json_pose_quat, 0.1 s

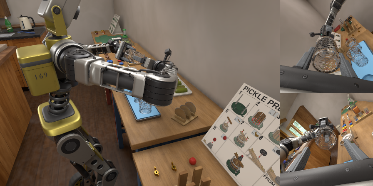R 401 -89 1094, 0 100 -3, 87 -1 -49, 88. L 399 23 1095, 0 -100 0, -50 0 -87, 60. Base. Camera -89 -828 1413, 46 73 -50, 84 -55 -3
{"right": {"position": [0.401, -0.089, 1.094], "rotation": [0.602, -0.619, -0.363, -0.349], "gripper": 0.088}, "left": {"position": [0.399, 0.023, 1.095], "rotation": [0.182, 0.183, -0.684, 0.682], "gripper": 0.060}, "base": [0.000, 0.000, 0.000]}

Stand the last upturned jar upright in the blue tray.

{"right": {"position": [0.401, -0.080, 1.094], "rotation": [0.612, -0.612, -0.353, -0.356]}, "left": {"gripper": 0.050}}
